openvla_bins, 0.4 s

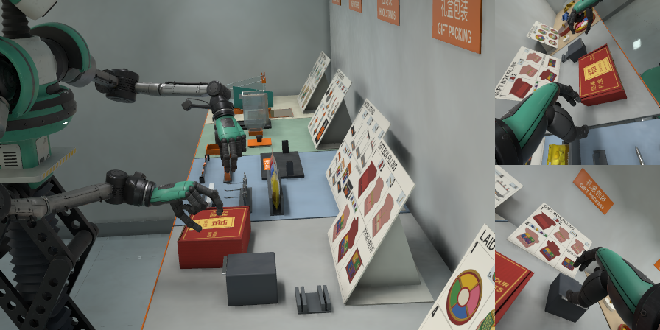R -92 122 1601, 67 73 16, 74 -63 -23, 50, tips 15 14 124, 24 79 125, 6 79 125, -10 40 66, -22 40 59. L -58 0 1979, 6 96 26, -27 -24 93, 50, tips 15 -14 124, 23 -80 125, 6 -80 125, -10 -40 66, -21 -39 60. Base. Camera 697, -6 -96 -26

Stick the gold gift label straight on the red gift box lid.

done
